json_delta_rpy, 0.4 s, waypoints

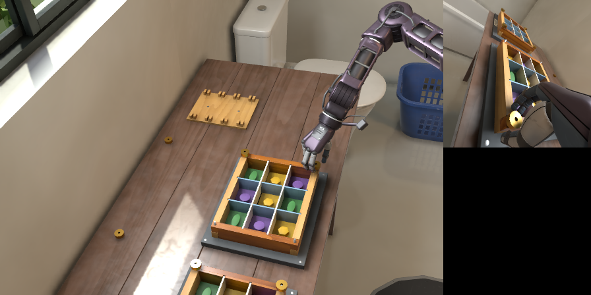R 443 -68 76, 0 1 -100, 56 83 0, 35, tips 13 14 105, 20 61 105, 5 62 105, -8 34 55, -18 34 47. Base. Camera 307 958 1076, 28 -69 -67, -95 -31 -7

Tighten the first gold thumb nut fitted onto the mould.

{"arm": {"position": {"x": 0.9, "y": 0.5, "z": 0.4}, "rotation": {"roll": -0.4, "pitch": 0.0, "yaw": 16.5}, "grip": 0.39, "thumb": {"thumb_x": -0.7, "thumb_y": 2.5, "thumb_z": -0.2}, "index": {"index_x": 0.0, "index_y": 0.6, "index_z": -0.1}, "middle": {"middle_x": 0.0, "middle_y": -1.0, "middle_z": 0.0}, "ring": {"ring_x": -0.1, "ring_y": 0.5, "ring_z": 0.8}, "little": {"little_x": 0.9, "little_y": -1.1, "little_z": 2.7}}}
